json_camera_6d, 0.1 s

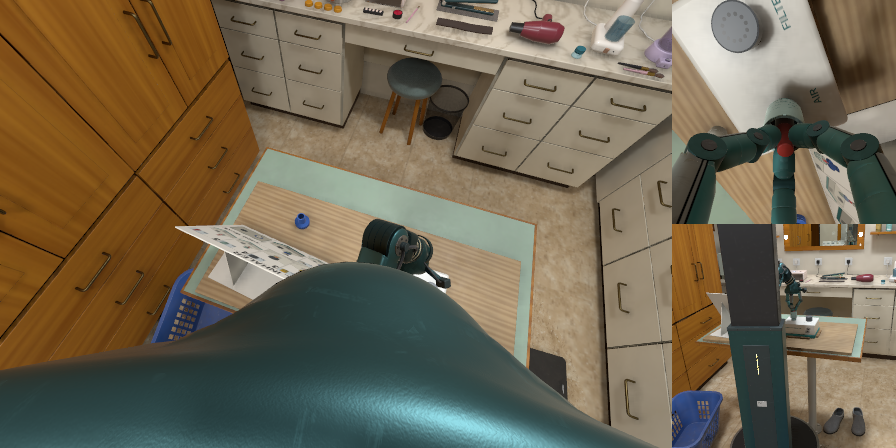R 154 118 745, 0 46 89, -97 23 -12, 8, tips 0 -12 152, 12 7 152, -10 6 152. Base. Head 9 63. Camera 894, 0 -46 -89
{"arm": {"position": [0.154, 0.118, 0.745], "rotation": [0.261, 0.858, -0.443, -0.965, 0.230, -0.124], "gripper": 0.008, "thumb": [0.000, -0.012, 0.152], "index": [0.012, 0.007, 0.152], "middle": [-0.010, 0.006, 0.152]}, "base": [0.000, 0.000, 0.000], "head": [0.150, 1.098]}

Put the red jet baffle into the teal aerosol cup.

{"arm": {"position": [0.154, 0.119, 0.747], "rotation": [0.261, 0.858, -0.442, -0.965, 0.231, -0.123], "gripper": 0.000, "thumb": [0.000, -0.004, 0.148], "index": [0.002, 0.002, 0.147], "middle": [0.000, 0.002, 0.146]}, "base": [0.000, 0.000, 0.000], "head": [0.149, 1.098]}
